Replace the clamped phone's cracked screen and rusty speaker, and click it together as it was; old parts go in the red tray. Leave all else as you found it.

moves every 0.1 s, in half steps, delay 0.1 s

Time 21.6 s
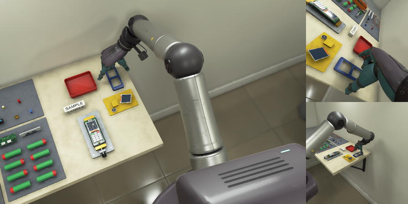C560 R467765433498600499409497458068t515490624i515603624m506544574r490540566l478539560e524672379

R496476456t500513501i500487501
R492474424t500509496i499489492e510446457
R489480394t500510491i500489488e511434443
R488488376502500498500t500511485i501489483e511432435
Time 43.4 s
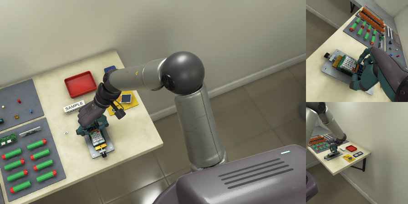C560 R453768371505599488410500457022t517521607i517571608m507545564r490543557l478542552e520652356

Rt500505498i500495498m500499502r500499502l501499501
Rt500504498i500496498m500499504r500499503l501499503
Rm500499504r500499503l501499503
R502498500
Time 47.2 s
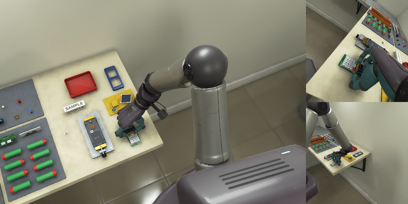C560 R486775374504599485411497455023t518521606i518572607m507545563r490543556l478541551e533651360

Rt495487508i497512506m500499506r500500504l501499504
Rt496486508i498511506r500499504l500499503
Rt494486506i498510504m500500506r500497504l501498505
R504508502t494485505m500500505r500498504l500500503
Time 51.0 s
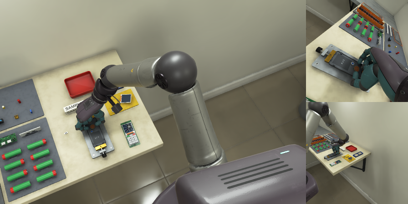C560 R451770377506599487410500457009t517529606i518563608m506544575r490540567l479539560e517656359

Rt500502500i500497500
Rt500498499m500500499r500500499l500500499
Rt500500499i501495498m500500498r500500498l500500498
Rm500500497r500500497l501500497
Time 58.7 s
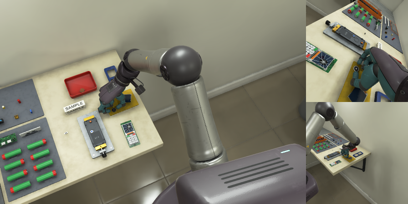C560 R469774396506599487410500457012t517528607i517566608m507543574r490541566l478539560e521660367

hold
hold
R502500500t501505500i501495500
hold
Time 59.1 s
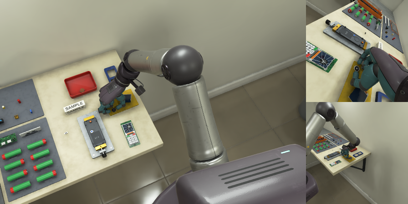C560 R469774396506599487410500457011t517528606i517566608m507543574r490541566l478539560e521660367

Rt500505500
Ri500495500
Ri500495500
Rt500499500i500499500
Rt500500499i500498499l501501499
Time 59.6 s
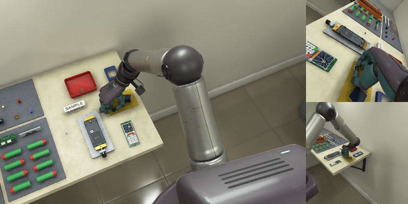C560 R468774396506599487410500457006t517531607i518560608m507543574r490541566l478539560e521660367

Rt501502498i501498498m500500497r500500497l501501498
Rl501500497
Rt500504499i500496499m500500497r500500497l500500497
Rm500500497r500500497
Ri501495498m500500497l500501498
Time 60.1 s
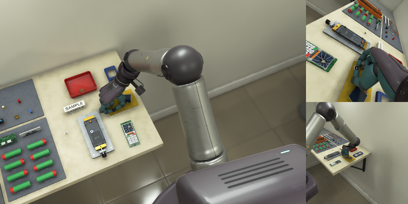C560 R469774397506599487410500457005t518532606i518560608m507543571r490540563l479539557e521660367

Rm500500497r500501497l500501498
hold
Rm500500498r500501498l500501498
R502498498
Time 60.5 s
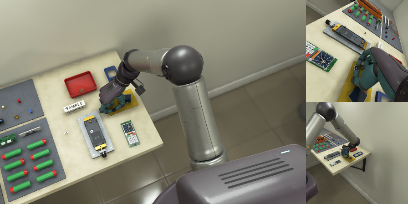C560 R469774397506599487410500457005t518532606i519560608m507543567r490541560l478540554e521660367

R502492498m500501498r500501498
R502482498
R502470500t500505498i500494498m500501498l500500499
R496454494502500502500t500503498i500496498
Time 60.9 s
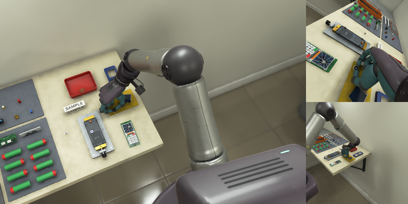C560 R469773396506599487410500457005t518532607i519560608m507544565r490542558l478541553e522659366

R487438483506500504500i500496499m499500500
R468436462512500507500m500500501r500500501l501500501
R447448437523500511500m500500502
R430474417527500513500t500502499
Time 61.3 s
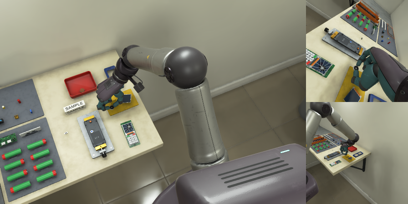C560 R465763393504600492410500457005t518532607i518560609m506545565r490542558l478541553e523652357

R423500410529502515500e499468448
R434520421525502513500e497486472
R457534446516502509500
R478534471510500503500i501496498
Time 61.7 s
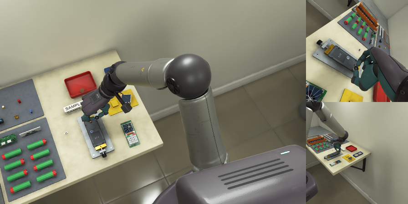C560 R452763380496600507410500457005t518532607i518560609m507545566r490542559l479541553e522648351

R493522488504500502500
Rr500499501
hold
hold
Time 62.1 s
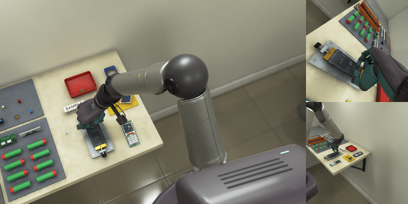C560 R450767377495599510410500457005t518532607i518560609m507545566r490542559l479541553e521649352

R502504500515498513500
R502508500529498527500
R506512500531498524500
R508512500521498515500
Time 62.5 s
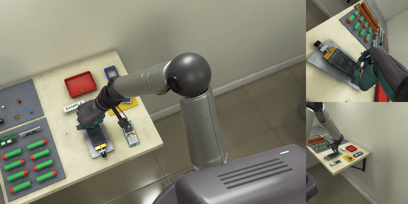C560 R450768378486597520410496456005t518532607i518560609m507545566r490541560l479541554e527649355

hold
hold
R502500496
R504500494
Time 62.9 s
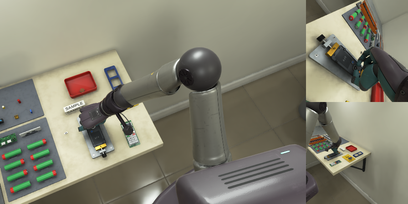C560 R450769378482595526411495455005t518532607i518559608m507545566r490541560l479541554e529650357

R504500494492500496500
R502502496477500489500t501503498
R500502500467500484500t501502499
R500504502461500482500
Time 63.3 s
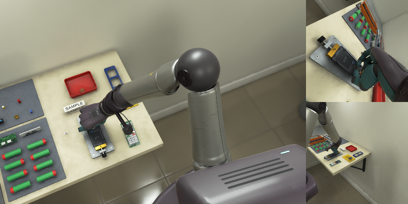C560 R450770377485597519410495456005t517532607i518560608m507545566r490541560l479541554e525650356

R502504502469500486500t501503498i501496497
Ri501495497r499501499
Rt501504498i501494497m500500499r499501498l500500499
Ri501493497m500500498l500500498
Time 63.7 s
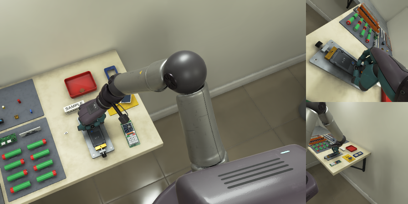C560 R450770377493600503410495457005t518532606i518560608m507545566r490542559l479541553e521652356

Rt501505498m500500497r500501498
Ri501492496r500501498l500501499
Rt501504499i501495498m500500499
Rt500501500i500499500m500500501r500500501l500500501
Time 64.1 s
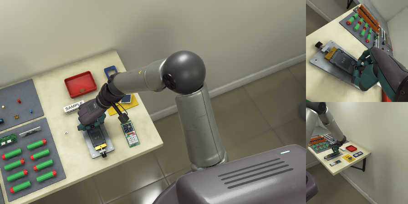C560 R450770377493600502410495457005t518532606i518560608m507545563r490543557l478542551e521652356

Rt500498500i500502500r500499501
Rt500496501i500504500
Rt500495500i500505500m500500501
hold
Rt500496501
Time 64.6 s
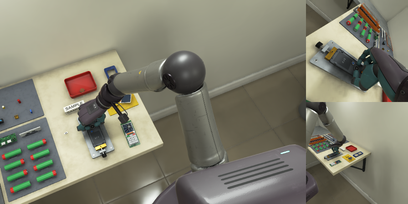C560 R450770377493600502410495457010t517530606i518564608m507545565r490542558l478541553e521652356

R502498500500500500500t500496501
R502496500
R502492500
R502484500t500498501
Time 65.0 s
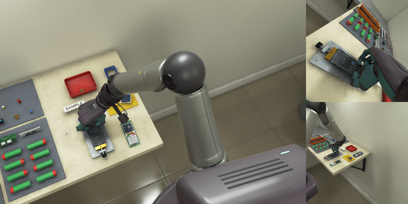C560 R450770377493600502410495457014t517526606i518565608m507545565r490542558l478541553e521652356

R502474500t500500501i499501500m500500501r500500501
R508464500500500500500t499493500i498510500m500499505r500500502l500500502e515484483
R524458499498500498500t498492500i498511500m500500506l501497503
R550458497496500496500t499493499m500500506r500497504l501498504
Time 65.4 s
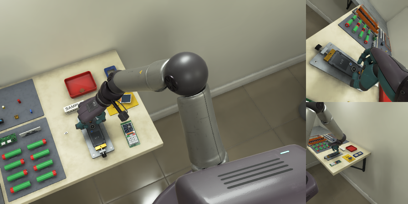C560 R451765377494600502410495457023t517521607i516573608m507544569r490542560l478541554e523649353

R580468498490500493500m500500504r500497504l500499502
R602480497487500489500m500499503l500500502
R614492498483500487500r500500502l500500502
R616504498483500487500l501499502
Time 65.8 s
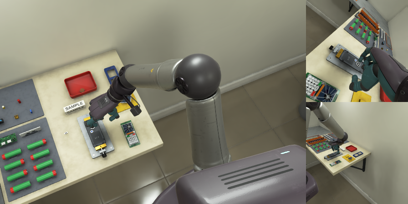C560 R467761376499600496410497457027t516518606i516576608m507543574r490539563l478539557e529645349

R608522498483500487500r500501502l501500502
R592538497487500489500
R562544499492500492500
R536538498r500501501l500500501e504516532
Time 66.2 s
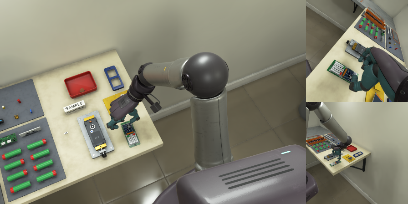C560 R483766376505599488410499457027t516518606i516576608m507543574r490540565l479539559e531646351

R516524497498500498500
hold
hold
hold
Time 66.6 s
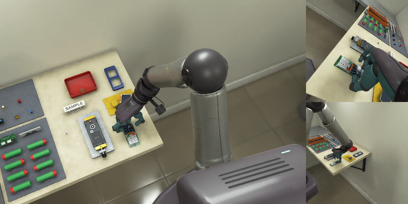C560 R485769376506599487410500457027t516518606i516576608m507543574r490540566l479539560e532647354

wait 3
R500498500
hold
hold
R500500498
hold
hold
R503502490500502498500
R505506482500504498500
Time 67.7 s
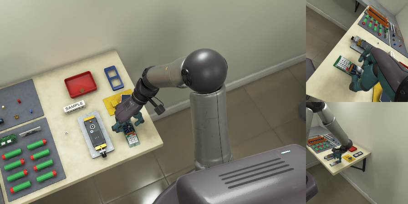C560 R485769375506599487409500458027t516518606i516576608m507543574r490540566l479539560e531647354

R505518480500508498500
R505530482500508498500
R503532490502506498500
R502526496
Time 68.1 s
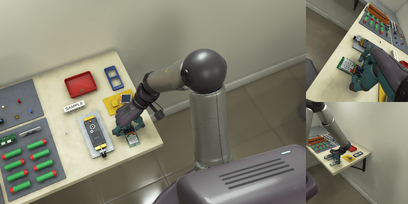C560 R485773373507599487408501461027t516518606i516576608m507543574r490540566l479539560e531648355

R502516498
R502510498
hold
hold
